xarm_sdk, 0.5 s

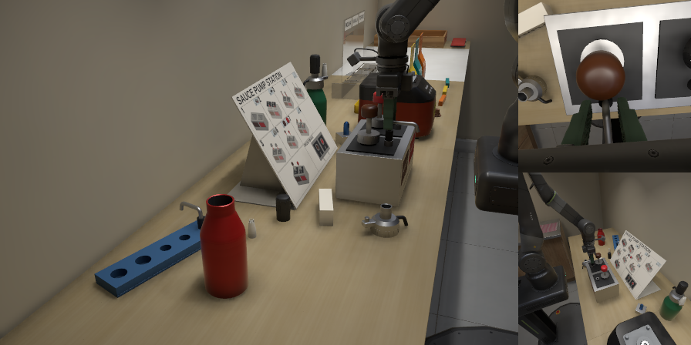R 368 8 188, -3 1 -100, -3 -100 -1, 29. Base. Camera 244 1118 540, 35 -85 -40, -93 -37 -4
arm.set_servo_cartesian([368.5, 7.7, 188.2, -179.7, 2.0, -1.7])
arm.set_gripper_position(227)
base.move(0.0, 0.0, 0.0)

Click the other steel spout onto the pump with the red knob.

arm.set_servo_cartesian([418.4, 54.5, 258.0, -180.1, 1.6, -4.5])
